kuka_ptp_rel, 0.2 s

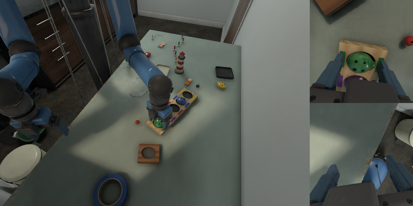R joints -17 29 80 0 -109 17, 576 -65 105, 0 0 -100, 0 -100 0, 94. L joints 15 22 79 0 -101 -67, 550 345 34, 0 0 -100, -79 -62 0, 69. Torso joints 696. Base. Camera 886 267 598, -61 11 -78, 17 99 0

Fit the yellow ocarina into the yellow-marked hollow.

R: PTP_REL {A1 0.00, A2 -0.05, A3 0.11, A4 0.00, A5 -0.05, A6 0.00}
L: PTP_REL {A1 0.67, A2 0.20, A3 3.66, A4 0.00, A5 -3.87, A6 -1.43}
